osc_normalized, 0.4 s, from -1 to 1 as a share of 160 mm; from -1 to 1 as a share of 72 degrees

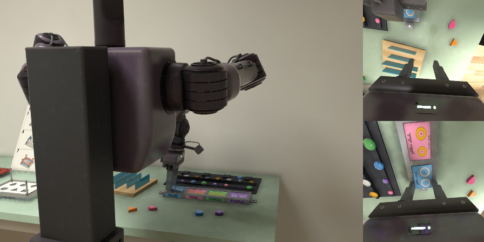R 451 17 36, -5 11 -99, -100 -9 4, 46. L 384 135 119, 1 -1 -100, -100 -8 0, 52. Base. Camera -732 -475 497, 92 35 -18, 35 -94 -1

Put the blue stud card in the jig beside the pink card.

[0.003, 0.000, -0.018, 0.000, 0.000, 0.000, 0.22, 0.000, 0.000, 0.000, 0.000, 0.000, 0.000, 0.06, 0.000, 0.000, 0.000]
